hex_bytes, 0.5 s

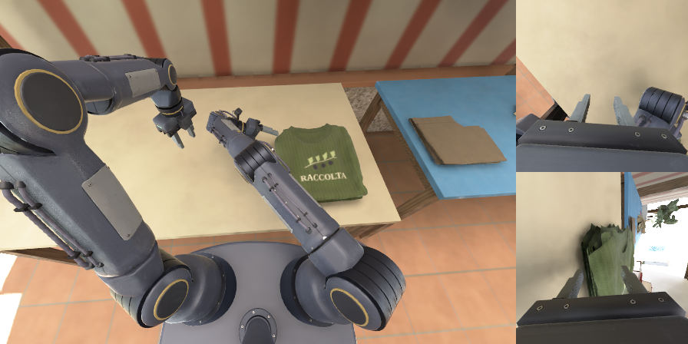R 51 650 550, 89 45 5, 45 -89 3, 70. L -230 511 433, 0 100 0, 52 0 85, 44. Base. Camera 733, 0 86 52, 100 0 0

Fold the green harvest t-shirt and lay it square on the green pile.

7FF7F386D8008008005DC8008008008008008009A7800800800
